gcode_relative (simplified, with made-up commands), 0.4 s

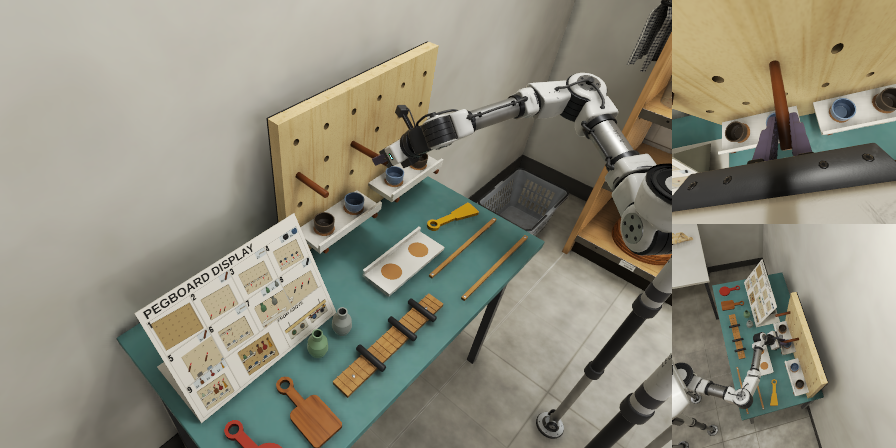R 862 -66 1044, 68 -20 -70, -29 -96 0, 17. Base. Camera 481 894 1801, 34 -63 -70, -88 -48 1

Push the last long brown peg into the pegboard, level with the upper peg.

G91 G1 X9.5 Y-3.6 Z0.1 A0.0 B0.0 C0.0 S0.0
